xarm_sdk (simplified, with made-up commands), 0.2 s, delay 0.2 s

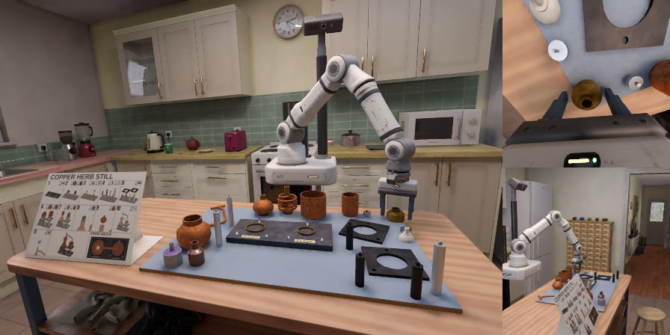R 429 408 34, -1 0 -100, -33 -94 1, 71. Base. Camera 1360 196 402, -93 -30 -20, -29 95 -7
arm.set_servo_cartesian([428.6, 408.2, 34.5, 179.6, 0.3, -19.1])
arm.set_gripper_position(549)
base.move(0.0, 0.0, 0.0)

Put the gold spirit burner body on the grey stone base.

arm.set_servo_cartesian([428.9, 408.4, 33.8, 179.7, 0.3, -19.1])
arm.set_gripper_position(386)
